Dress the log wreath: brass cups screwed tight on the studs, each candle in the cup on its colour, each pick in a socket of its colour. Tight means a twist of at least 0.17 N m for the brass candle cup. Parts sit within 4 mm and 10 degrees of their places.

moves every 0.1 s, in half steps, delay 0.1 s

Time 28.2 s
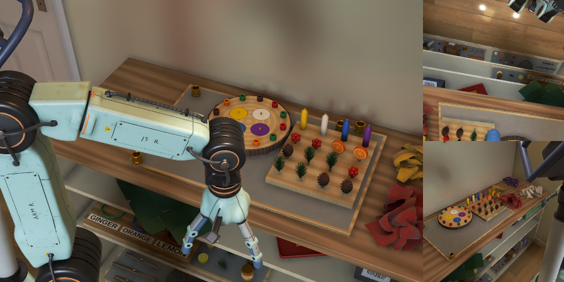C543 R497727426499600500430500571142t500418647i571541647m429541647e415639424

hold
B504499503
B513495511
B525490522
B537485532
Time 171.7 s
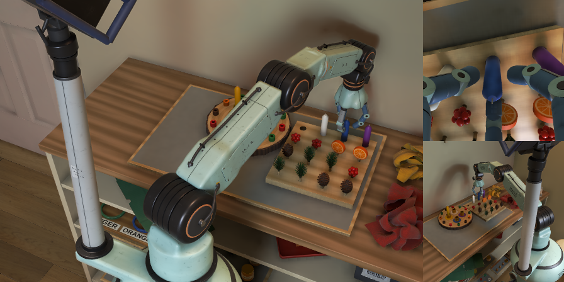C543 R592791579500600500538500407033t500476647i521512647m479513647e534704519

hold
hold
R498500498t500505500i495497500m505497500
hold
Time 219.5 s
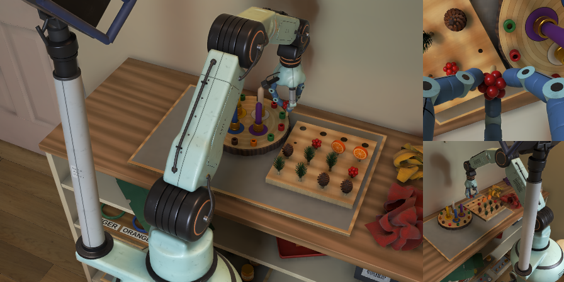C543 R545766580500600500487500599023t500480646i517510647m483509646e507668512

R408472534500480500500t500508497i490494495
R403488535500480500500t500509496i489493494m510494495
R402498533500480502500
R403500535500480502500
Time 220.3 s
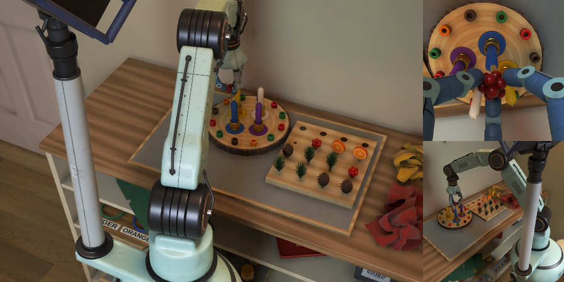C543 R503763595501600499458501591023t500480646i517510646m484509646e489665516

R438572522502486502500
R457586513500490500500t500510496i488492494m511493495
R478580509t500511496i486492493m512492494
R491564505
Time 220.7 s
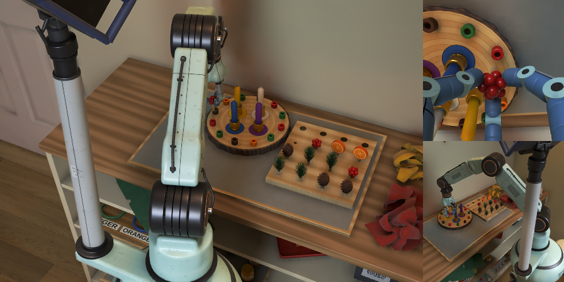C543 R491779599500600499450501587023t500480646i517510646m484509646e484672524

R498538500t500511495
R500516498
Rt500507496i491494495m508495496
Rt500507497
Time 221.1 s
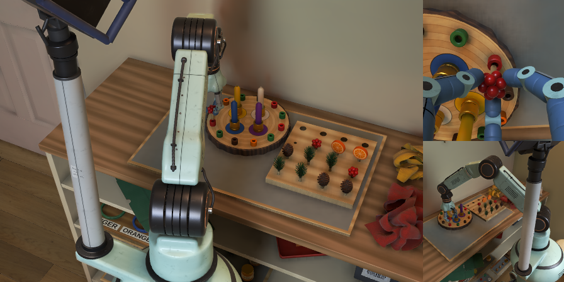C543 R490786600500600500450501587022t500480646i516510646m483509646e484676527

hold
R500502502
R499508504
R499514504
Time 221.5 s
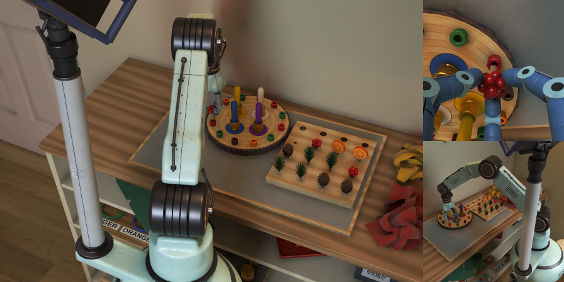C543 R490787600500600500450500587023t500480646i517510646m483509646e484676527

R500516502
R500518500
R500520500
R500520500
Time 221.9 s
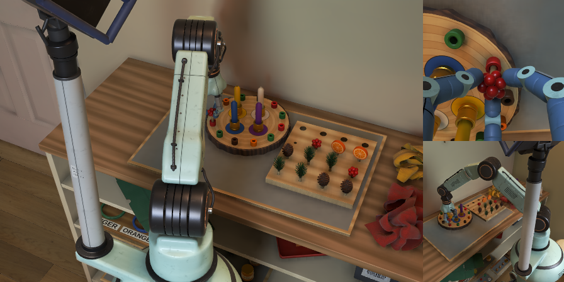C543 R490790600500600500450500587023t500480646i516510646m483509646e484678529

R500520500
R500516500
hold
R500504500t500510496i491491495m509496496
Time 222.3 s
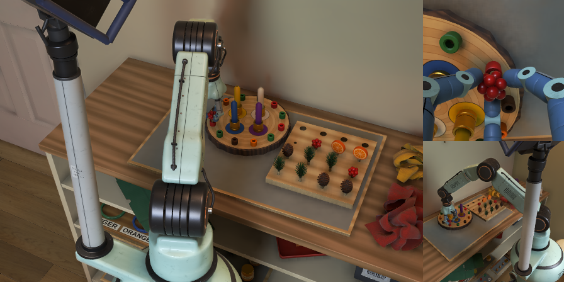C543 R490794600500600500450500587022t500480646i516511646m484508646e484680530

hold
Ri491490495
Rt500505498i495495498m504498498
R500500500t500499500i499501500m500499500
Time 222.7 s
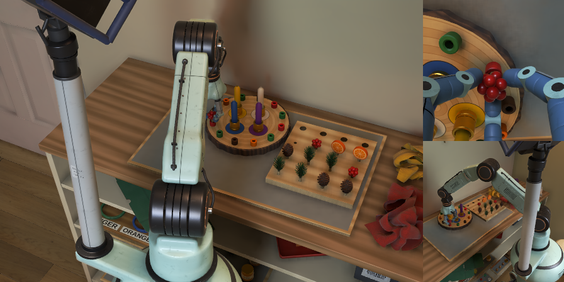C543 R490794600500600500450500587022t500480646i517510646m484508646e484680530

R500498500t500498500i501502500m498501500
Rt500496500i503502499m496502500
R500486500t500494500i506503499m493504500
R500466500i506502500m494504501
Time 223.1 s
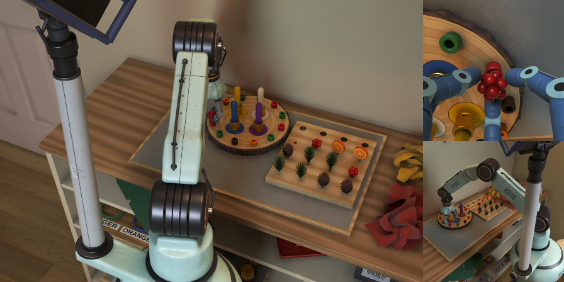C543 R490793600500600500450500587028t500476646i518512646m482509646e484680530

R504442499t500497500
R511418496502498500500m498502500
R526410490502500500500
R546416481500504500500m499501500
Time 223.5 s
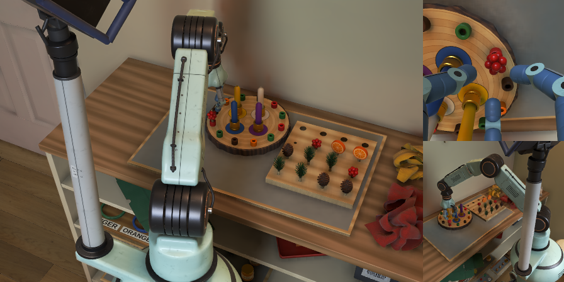C543 R492779600500600501449499586039t500472646i523514646m477513646e484674525

R567438474500508500500
R584464469500510500500
R593486464500512500500
R597504463500514500500
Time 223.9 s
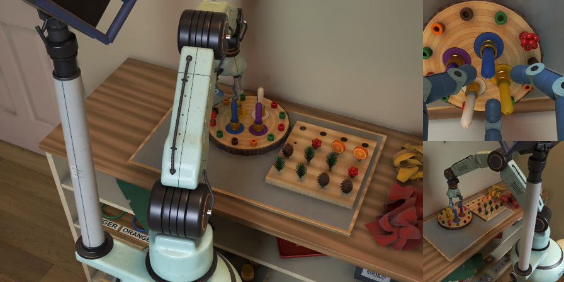C543 R505768595500600501454499589039t500472646i524514646m476513646e489666518

R597514463502512498500
R595516464502512498500
R595516464500512498500
R595516462500512498500
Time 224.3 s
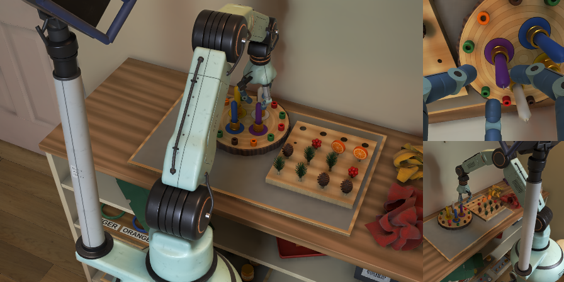C543 R526770587500600503463498593039t500472646i524514646m476513646e498665514

R597518463500514498500
R595518462500512498500
R593524464500512498500
R591532464503512496500
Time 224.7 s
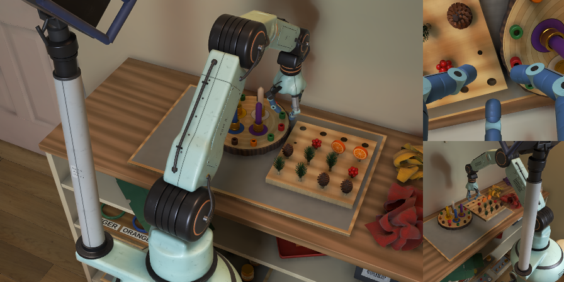C543 R549774577501600503473497596039t500472646i524514646m476513646e508668512

R584546469503510496500
R571562473500508498500
R552572480500506498500
R528574488
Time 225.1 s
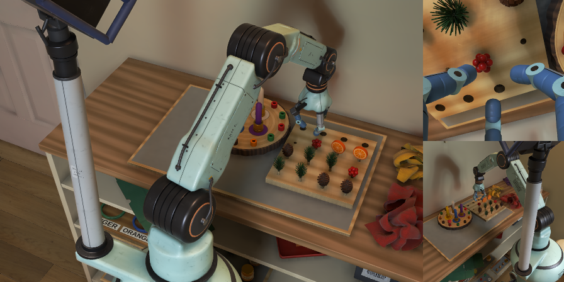C543 R567786571502600504480497598039t500472646i524514646m476513646e518674512

R511564496
R502550498
R500530500
hold
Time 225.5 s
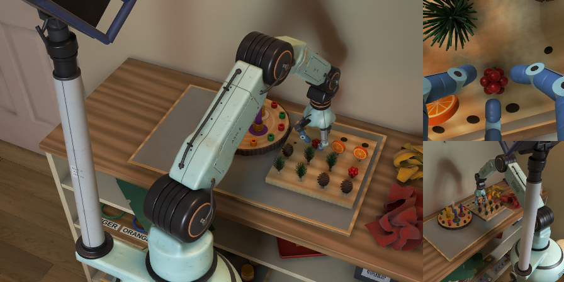C543 R569797570503600504480497598039t500472646i524514646m476513646e523682515

R500502500
hold
hold
Rt500505500i496497500m504498500
R498500500
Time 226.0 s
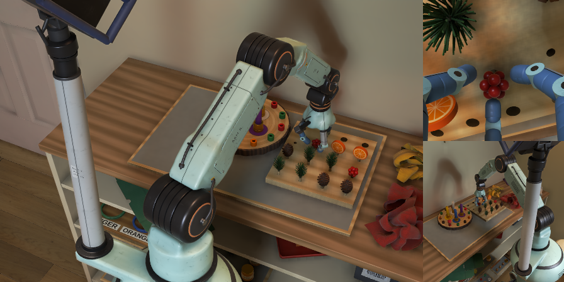C543 R569799570503600504480497598039t500472646i524514646m476513646e523682515

Rt500505500m504498500
Rt500505500i496498500m504498500
Rt500505500i496498500m504498500
Rt500505500i496498500m504498500
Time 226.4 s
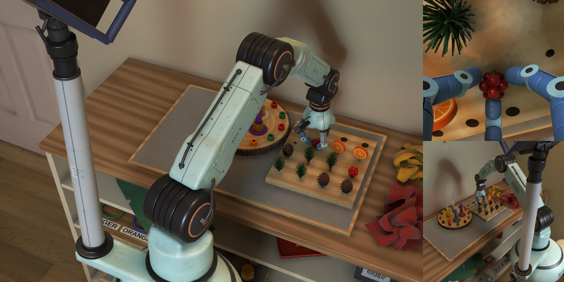C543 R569799570503600504480497598029t500478646i520511646m480511647e523682515

Rt500501500i500499500m501500500
Rt500504498i495497497m506497497
R500500500t500508496i489494494m511493494
Rt500511495i486492493m514492493
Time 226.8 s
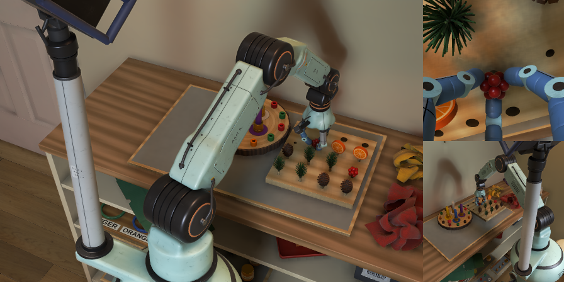C543 R569799570503600504480497598025t500481647i518510647m482511647e523682515

hold
hold
Rt500509496
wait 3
R500490500
